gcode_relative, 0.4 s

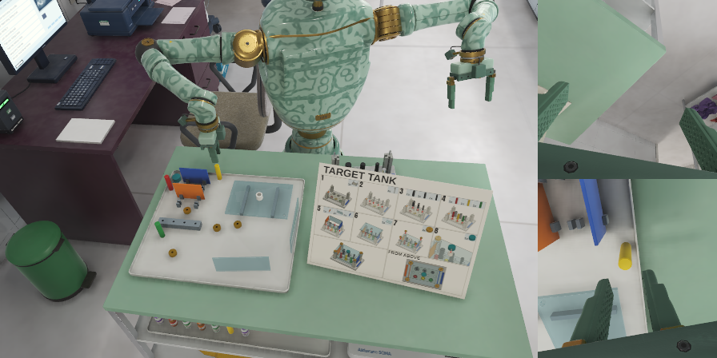R 311 -414 116, 2 1 -100, -96 28 -1, 31. L 427 378 231, 38 0 -92, 0 100 0, 110. Base. Camera 1342 -381 1056, -68 9 -73, 21 97 -8

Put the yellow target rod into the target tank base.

T1 G91 G1 X-0.5 Y-3.5 Z-14.7 A-0.3 B0.0 C0.1 S30.7
T2 G91 G1 X-0.1 Y-0.3 Z0.2
